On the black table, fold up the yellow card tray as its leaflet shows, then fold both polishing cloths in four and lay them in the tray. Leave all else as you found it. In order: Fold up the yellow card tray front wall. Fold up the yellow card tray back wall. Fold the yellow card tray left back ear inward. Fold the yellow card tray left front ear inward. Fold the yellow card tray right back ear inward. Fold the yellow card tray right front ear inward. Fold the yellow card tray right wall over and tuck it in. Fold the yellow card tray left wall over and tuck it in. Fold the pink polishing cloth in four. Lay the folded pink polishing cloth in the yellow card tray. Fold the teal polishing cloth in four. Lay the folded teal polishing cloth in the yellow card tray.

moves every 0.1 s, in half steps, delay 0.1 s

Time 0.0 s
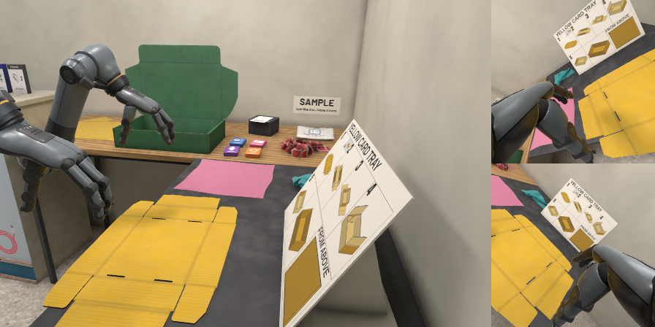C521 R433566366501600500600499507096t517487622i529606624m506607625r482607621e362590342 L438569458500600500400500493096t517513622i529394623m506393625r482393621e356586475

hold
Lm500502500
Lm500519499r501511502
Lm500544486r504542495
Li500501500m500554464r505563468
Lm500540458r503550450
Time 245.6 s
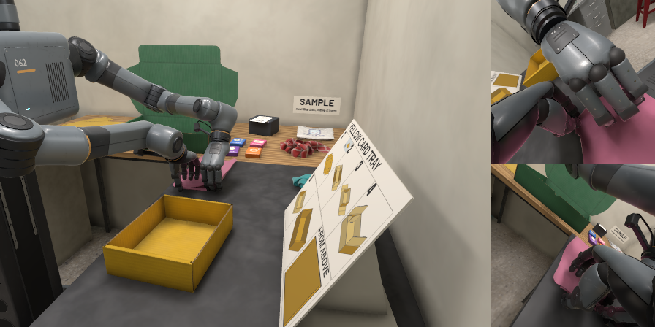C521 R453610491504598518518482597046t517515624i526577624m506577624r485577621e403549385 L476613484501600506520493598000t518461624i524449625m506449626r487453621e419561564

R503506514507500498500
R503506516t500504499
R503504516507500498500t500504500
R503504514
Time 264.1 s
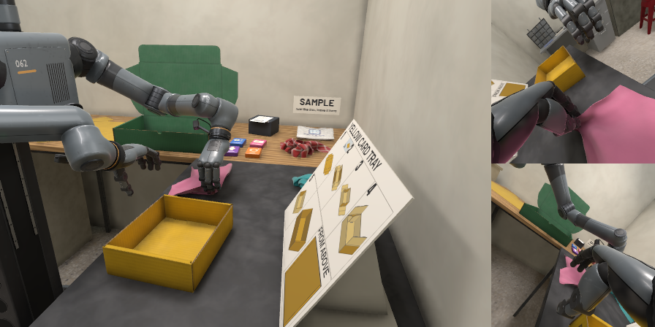C521 R432590449511591540524458588073t517502623i528591625m506592624r483591621e359530353 L476607471500600500522500598000t517461624i524448625m506451625r487453621e422561557

hold
Rt500505500i500498500m500497500r500499500 Lr500499500
Rt500507500i500495500m500495500r500496500 Lt500493497i500502499m500499499r499494501
Rt500507500m500495500 Lt500507499i501490500m500490500r499484501
Ri500495500m500495500r500496500 Lt500517500i502483501m500481500r498477500
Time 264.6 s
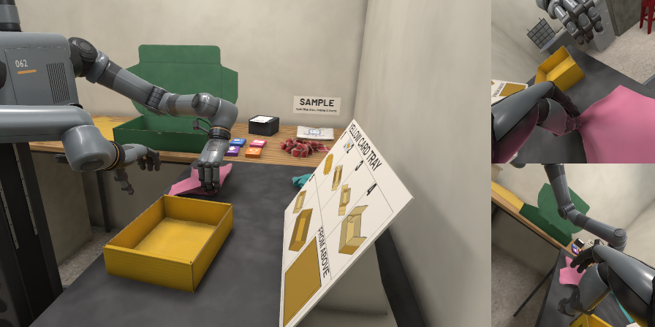C521 R432590449511591540524458587062t517508623i527587625m506587624r484588621e359530353 L476607471500600500522500598000t517462623i524446625m506448625r487446622e422561557

Rt500504500i500499500m500499500r500495500 Lt500519500i502481500m500477501
Rt500508500i500497500m500499500 Lt500513500m500486499
Rt500500501i500498500m500499500 Lt500505500m500494499r500495500
Rm500498500
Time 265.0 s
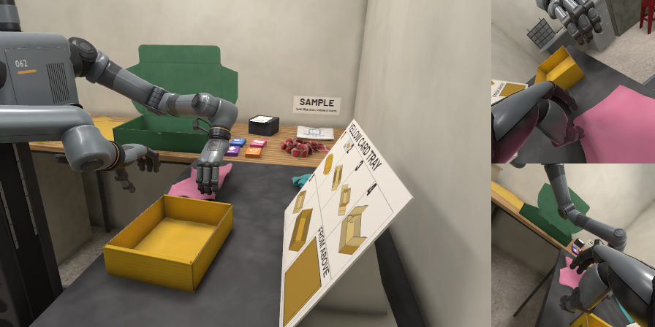C521 R432590449511591540524458587054t517514623i527584625m506585624r484584621e359530353 L476607471500600500522500598036t517480623i526427625m506427625r485428621e422561557

hold
hold
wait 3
L498496489
L498490478500498500500
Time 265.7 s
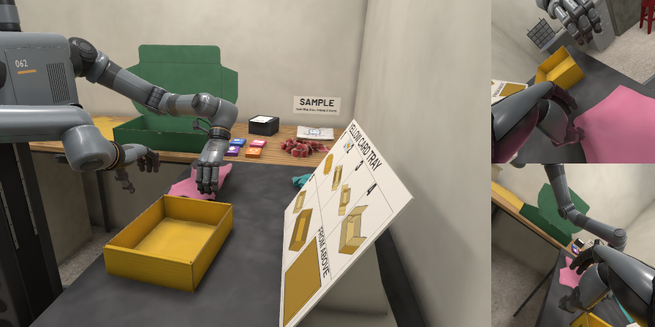C521 R432590449511591540524458588057t517510624i527584625m506584624r484584621e359530353 L476607470500600500522500598037t517480624i526427625m506427625r485426621e422561557

L500476483
L504460495502498501500
L506452502500496500500
R501500503 L507452505500496500500
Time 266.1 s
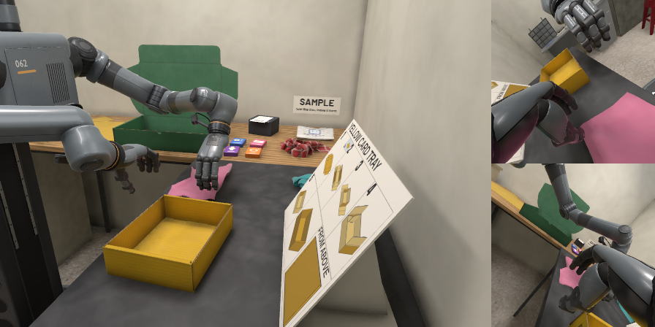C521 R432590449511591540524458587057t517510624i527584625m506584624r484584621e359530353 L476600468500600500520500598037t517480624i526427625m506427625r485426621e424559556

R507496520497498501500 L508464507500496500500
R515492540493496502500 L507476509500496500500
R520492550491494501500 L509488516500496500500
R523492553489494502500 L512492524500496500500
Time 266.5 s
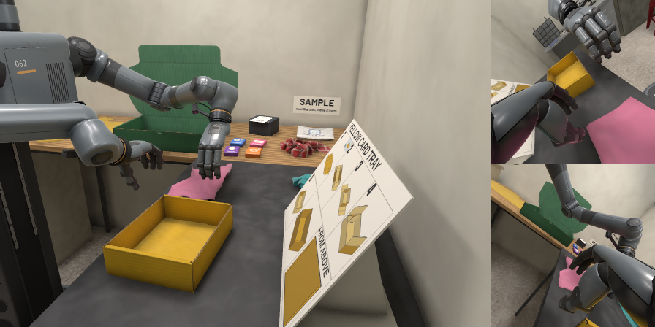C521 R435589455509592537522462590057t517510624i527583625m506584624r484584621e367532355 L478594470500600500517500599037t517480624i526427625m506427625r485426621e425557557

R523494553489494502500 L511494532500496500500
R520494550489494500500 L511494534500496500500e495490524
R511496534 L506496524
R504498512498500499500
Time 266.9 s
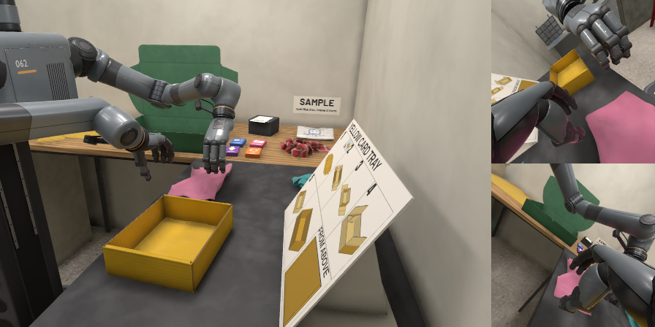C521 R439588465507595530519469593057t517510624i527583625m506584624r484584621e378536359 L480593477500600500514500599037t517480624i526427625m506427625r485426621e424556561

hold
hold
R509498521496498500500e529500515 L506498519500498500500
R521498546490494503500e556508532 L510496540500496500500
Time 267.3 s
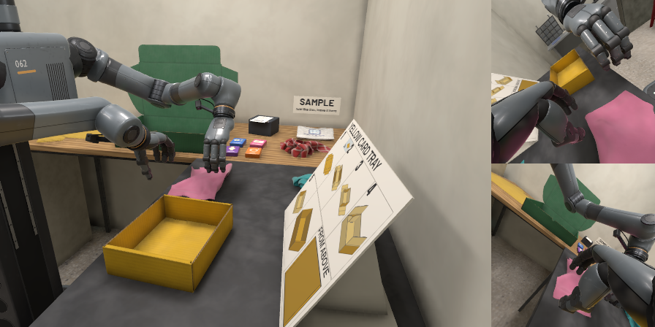C521 R440588466507595529519470593057t517510624i527583625m506584624r484584621e380536360 L480593477500600500514500599037t517480624i526427625m506427625r485426621e424555562

R524496560488494504500e567512542 L514496554500494500500
R525498559489494502500e564510545 L512498558
R524498556491494501500 L509496555500496500500
R523498553491494501500 L510496553500494500500
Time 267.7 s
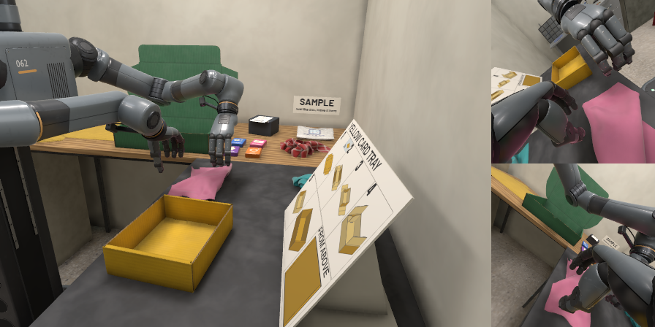C521 R445588478503598522515478596057t517510624i527583625m506584624r484584621e394538370 L483592489500600500510500599037t517480624i526427625m506427625r485426621e421554569

R523500553489494500500 L510496553
R526500555491494501500 L510498553500496500500
R526502555492494499500 L509498550
R526504557492494499500 L508498548502496501500
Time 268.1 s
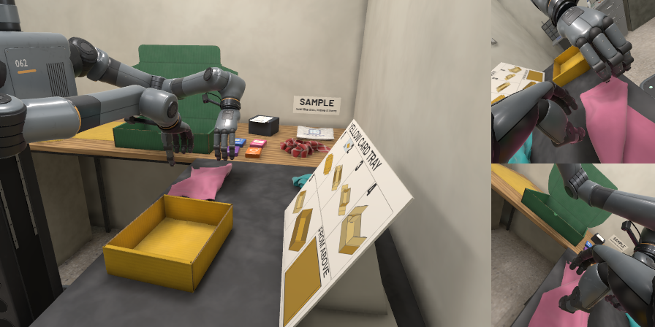C521 R450588488501599516511484598057t517510624i527583625m506584624r484584621e403539378 L485591499500600500507500600037t517480624i526427625m506427625r485426621e418553573

R525504554492494499500 L507500543502494501500
R525504554492496499500 L506502541
R525506552492496499500 L506502536497498501500
R524508550491494501500e532488563 L504506534497498501500
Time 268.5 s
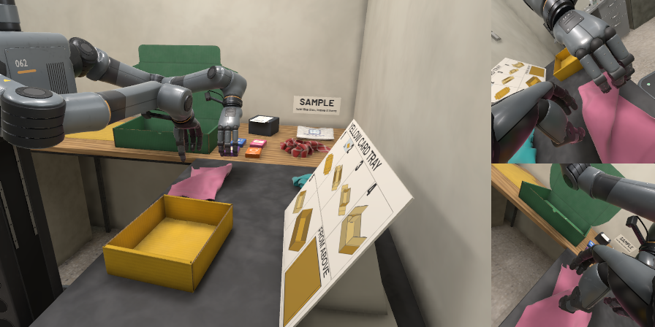C521 R456589501501600508507492599057t517510624i527583625m506584624r484584621e413539395 L487591509500600499504501600037t517480624i526427625m506427625r485426621e415552578

R523508547494494500500 L503512531498496499500
R521508546494496500500 L504516529498496499500
R519510541492496499500 L502520529
R518510539492496499500 L502520529498498499500
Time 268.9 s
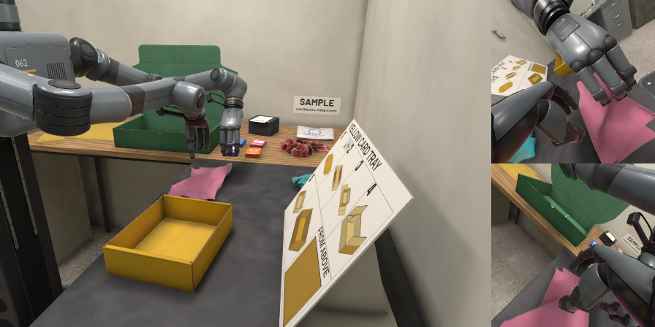C521 R461591511500600502503498600057t517510624i527583625m506584624r484584621e418537408 L487595516500600498502502600037t517480624i526427625m506427625r485426621e412553580

R516512536494496500500 L503522527
R515514533496496499500 L503524525497498501500
R515518529496498499500 L502522522
R514524526 L501522520500498500500
